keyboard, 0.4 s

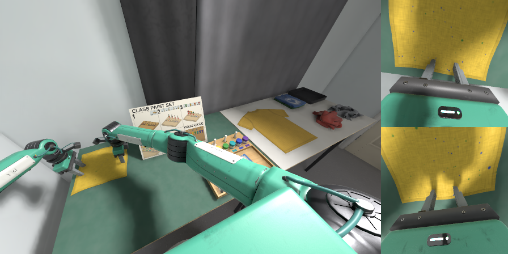R -397 628 441, -12 99 -4, -39 -1 92, 45. L -586 627 362, 19 98 9, 39 1 -92, 46. Base. Camera 642, 0 66 75, 100 0 0

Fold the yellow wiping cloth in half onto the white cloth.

R> x7 L> x9
